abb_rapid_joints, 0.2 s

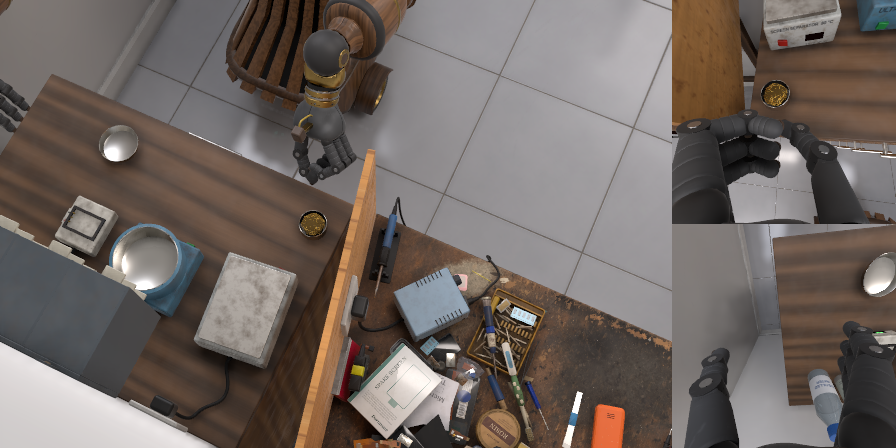R joints 52 0 61 0 -113 -90, 697 -238 923, 0 0 -100, 0 100 0, 126, tips 0 -75 145, 23 74 147, 0 74 147, -23 74 147. L joints -4 18 118 5 -74 94, 550 344 835, 63 15 -76, 1 -98 -19, 0, tips 0 0 145, 23 -11 108, 0 -11 108, -23 -11 108. Torso joints 738. Camera 1038 701 2329, -27 -18 -95, -43 90 -5
T_ROB_R: MoveAbsJ [51.6,0.0,61.2,0.0,-112.8,-89.9], vmax, fine, tool0;
T_ROB_R: g_MoveTo 126.1;
T_ROB_R: Set_thumb [0.0,-75.3,145.1];
T_ROB_R: Set_index [23.0,73.6,146.7];
T_ROB_R: Set_middle [0.0,73.6,146.7];
T_ROB_R: Set_ring [-23.0,73.6,146.7];
T_ROB_L: MoveAbsJ [-4.0,18.3,117.7,4.7,-74.3,94.4], vmax, fine, tool0;
T_ROB_L: g_MoveTo 0.0;
T_ROB_L: Set_thumb [0.0,0.1,144.9];
T_ROB_L: Set_index [23.0,-10.5,108.0];
T_ROB_L: Set_middle [0.0,-11.5,108.2];
T_ROB_L: Set_ring [-23.0,-10.5,108.0];
Set_torso [738.2];

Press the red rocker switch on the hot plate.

T_ROB_R: MoveAbsJ [51.9,-0.2,60.5,-0.1,-112.4,-90.1], vmax, fine, tool0;
T_ROB_L: MoveAbsJ [5.2,14.6,109.9,2.1,-76.4,96.2], vmax, fine, tool0;
T_ROB_L: Set_thumb [0.0,0.9,145.7];
T_ROB_L: Set_index [23.0,-10.6,107.9];
T_ROB_L: Set_middle [0.0,-11.4,108.1];
T_ROB_L: Set_ring [-23.0,-10.6,107.9];
